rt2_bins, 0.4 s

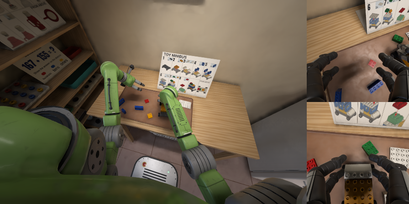R 566 45 72, 51 6 -86, 12 -99 0, 46, tips 18 -31 147, 18 31 147, -18 37 147, -18 -37 147. L 569 272 173, 53 -22 -82, -39 -92 0, 88, tips 18 52 147, 18 -52 147, -18 -52 147, -18 51 147. Base. Head 15 56. Camera 102 20 704, 54 15 -83, 26 -96 0

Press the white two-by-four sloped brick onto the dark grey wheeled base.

0 128 128 124 128 128 128 162 128 128 128 128 128 128 128 126 126 128 131 126 128 128 128 128 128 128 77 128 128 128 128 128 128 128 128 128 128 128 128 128 128 128 128 128
